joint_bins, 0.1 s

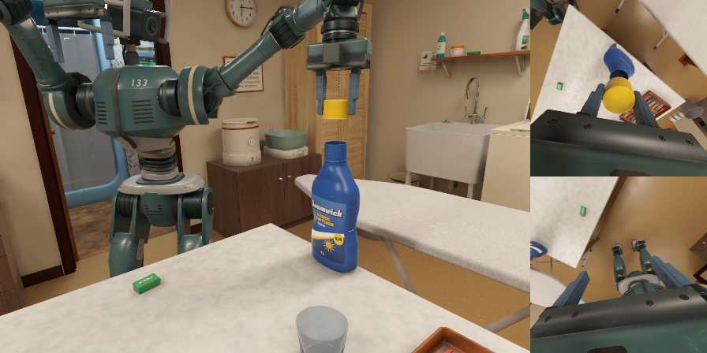R joints 146 -1 -104 70 -33 98 -112, 347 63 456, 0 0 -100, 0 -100 0, 110. L joints -5 124 -7 71 130 -86 139, 380 597 329, 10 -3 -99, 36 93 0, 49. Torso joints 435. Camera 1045 557 382, -95 -15 -27, -14 99 -4

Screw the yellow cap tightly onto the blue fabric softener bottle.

128 128 128 128 128 128 128 255 127 128 128 127 128 128 127 76 128
